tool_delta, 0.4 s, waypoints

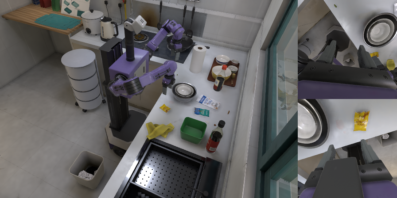R 152 979 1088, 0 100 0, -56 0 -83, 72. L 214 848 1330, 0 100 0, 35 -1 -94, 60. Base. Camera 1899, 1 70 71, 100 -2 0

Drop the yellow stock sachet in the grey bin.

R525558565500500520500 L500500500500500500499 B500500500
